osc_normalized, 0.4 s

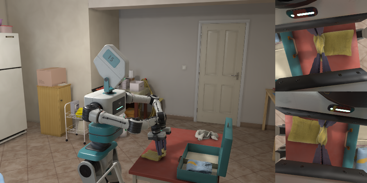R 437 88 71, 16 5 -99, 99 -6 16, 3. L 442 187 68, 15 -6 -99, -99 4 -15, 9. Base. Camera 891 -1538 895, -36 91 -21, 93 36 0

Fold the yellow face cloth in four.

[0.000, 0.000, 0.000, 0.000, 0.000, 0.000, 0.99, 0.000, 0.000, 0.000, 0.000, 0.000, 0.000, 0.92, -0.426, 0.000, 0.003]
